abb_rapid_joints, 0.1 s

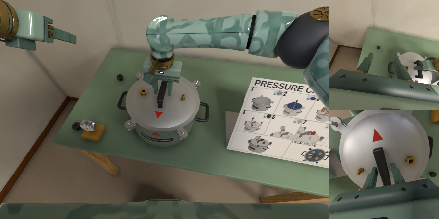R joints 96 6 -103 76 122 -93 107, 494 7 199, -2 0 -100, 18 98 0, 38. L joints 80 70 -58 128 88 -85 -111, 511 273 394, 71 -18 -68, -24 -97 0, 59. Torso joints 355. Base. Head 0 56. Camera 131 0 619, 56 0 -83, 0 -100 0
T_ROB_R: MoveAbsJ [96.3,6.2,-103.1,76.0,122.2,-92.7,107.2], vmax, fine, tool0;
T_ROB_R: g_MoveTo 37.9;
T_ROB_L: MoveAbsJ [79.9,69.7,-58.4,127.7,88.1,-84.5,-111.3], vmax, fine, tool0;
T_ROB_L: g_MoveTo 59.1;
Set_torso [354.6];
Set_base [0.0,0.0,0.0];
Set_head [0.0,56.1];

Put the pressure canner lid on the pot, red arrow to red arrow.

T_ROB_R: MoveAbsJ [96.3,6.3,-103.1,76.1,122.2,-92.6,107.3], vmax, fine, tool0;
T_ROB_R: g_MoveTo 46.2;
